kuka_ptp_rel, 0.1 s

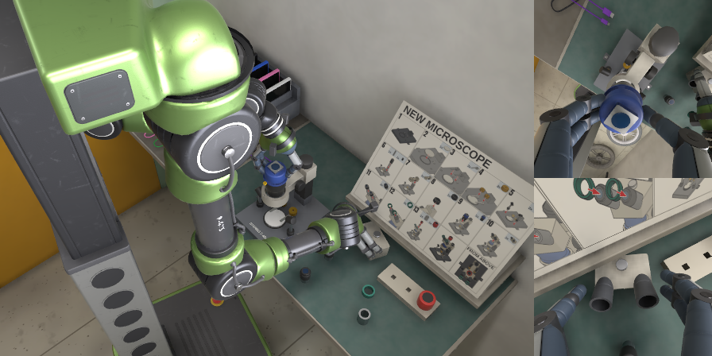R joints -8 -6 76 50 -42 63, 519 -125 793, 53 -7 -84, -13 -99 0, 101, tips 0 -60 145, 12 58 147, -12 59 147. L joints -28 -21 125 12 -67 160, 343 59 964, -1 3 -100, 68 -73 -2, 45, tips 0 31 144, 12 -31 146, -12 -32 147. Torso joints 764. Base. Camera -59 -692 1991, 28 56 -78, 89 -45 0

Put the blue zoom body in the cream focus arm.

R: GRIP(102.0)
L: PTP_REL {A1 -0.08, A2 -0.05, A3 -0.68, A4 0.02, A5 0.73, A6 -0.08}
L: GRIP(30.5)
